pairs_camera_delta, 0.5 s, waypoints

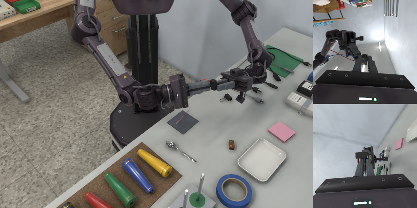R 172 -61 940, 98 -19 2, 16 87 47, 8. L 209 -60 933, -82 24 -53, 58 31 -75, 17. Camera 850, 0 -71 -70

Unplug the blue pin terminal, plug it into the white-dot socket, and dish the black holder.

R: position x=-21 y=+5 z=-1 grip=+1 | L: position x=+6 y=+0 z=-1 grip=-17
